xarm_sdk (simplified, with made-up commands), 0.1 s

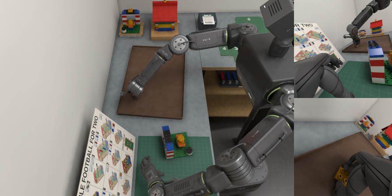R 617 -241 1, 0 0 -100, -5 -100 0, 16, tips 14 18 91, 14 57 92, 5 36 57, -8 33 51, -18 33 46. L 577 229 66, -28 -51 -81, -56 78 -30, 81, tips 13 10 103, 18 -89 104, 3 -90 105, -11 -90 102, -24 -88 86. Base. Camera 626 633 1093, -5 -61 -79, -99 14 -5
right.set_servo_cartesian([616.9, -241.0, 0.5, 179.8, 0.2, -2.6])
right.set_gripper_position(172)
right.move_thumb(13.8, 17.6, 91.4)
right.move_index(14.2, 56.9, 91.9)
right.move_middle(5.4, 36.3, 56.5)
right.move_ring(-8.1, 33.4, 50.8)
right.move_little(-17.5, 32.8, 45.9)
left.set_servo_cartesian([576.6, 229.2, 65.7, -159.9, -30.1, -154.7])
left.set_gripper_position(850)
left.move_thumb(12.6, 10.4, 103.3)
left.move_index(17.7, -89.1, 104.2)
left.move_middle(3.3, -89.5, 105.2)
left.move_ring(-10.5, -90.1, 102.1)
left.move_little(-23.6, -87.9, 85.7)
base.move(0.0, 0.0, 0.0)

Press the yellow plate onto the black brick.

right.set_servo_cartesian([617.0, -241.9, 18.5, 179.7, 0.2, -2.7])
right.set_gripper_position(18)
right.move_thumb(15.1, 32.9, 85.5)
right.move_index(17.3, 39.6, 83.2)
right.move_middle(5.4, 36.3, 53.5)
right.move_ring(-8.1, 33.4, 48.8)
right.move_little(-17.5, 32.8, 43.9)
left.set_servo_cartesian([576.9, 228.8, 65.7, -160.0, -30.1, -154.7])
left.move_thumb(12.7, 10.4, 103.3)
left.move_index(17.7, -89.0, 104.3)
base.move(0.2, 0.0, 0.0)
